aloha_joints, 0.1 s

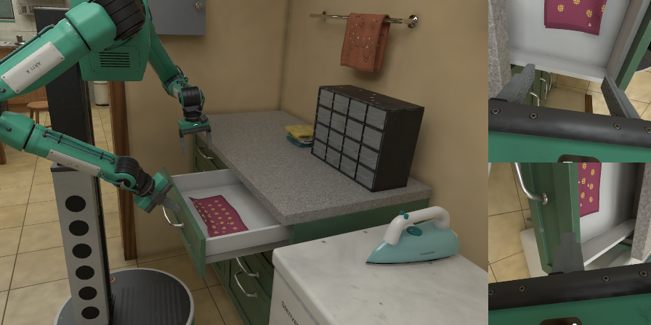R joints -58 13 1 120 35 -20 56, 202 -261 897, 66 23 -72, 68 23 70, 0. L joints 29 30 -82 123 26 -97 5, 308 70 970, 12 2 -99, -98 -17 -12, 91. Torso joints 904. Base. Camera 150 -1316 1485, 23 90 -38, 97 -23 5
[0.512, 0.527, -1.439, 2.153, 0.457, -1.686, 0.088, 0.82, -1.012, 0.229, 0.015, 2.089, 0.614, -0.343, 0.982, 0.00, 0.904, 0.000, 0.000, 0.000]

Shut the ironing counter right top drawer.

[0.520, 0.554, -1.429, 2.188, 0.465, -1.700, 0.086, 0.88, -0.990, 0.455, -0.158, 1.948, 0.770, 0.026, 0.952, 0.00, 0.904, 0.000, 0.000, 0.000]
